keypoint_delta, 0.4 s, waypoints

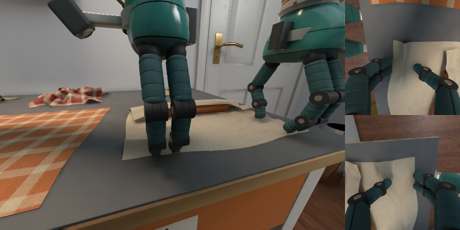R 182 74 200, 1 100 -2, 26 -2 -96, 42, tips 0 -30 146, 12 29 147, -12 29 147. L -16 74 146, 1 100 -2, -27 2 96, 42, tips 0 30 145, 12 -29 147, -12 -29 147. Base. Head -12 20. Camera 275, 0 34 94, 100 0 0

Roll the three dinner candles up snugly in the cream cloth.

R501499496499500504501500495t500499500i500500500m500500500 L500499496500500504502500496t500500500i500500500m500500500 E501500
